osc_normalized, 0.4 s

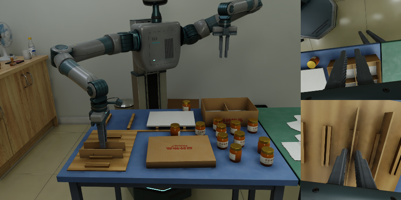R 574 -541 35, -2 -2 -100, 86 -50 0, 18. L 384 266 301, -1 0 -100, 49 87 -1, 18. Base. Camera 1588 -747 603, -86 38 -35, 42 91 -5

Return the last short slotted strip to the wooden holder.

[0.000, 0.007, 0.142, 0.000, 0.000, 0.000, 0.72, 0.000, 0.000, 0.000, 0.000, 0.000, 0.000, 0.72, 0.000, 0.000, 0.000]
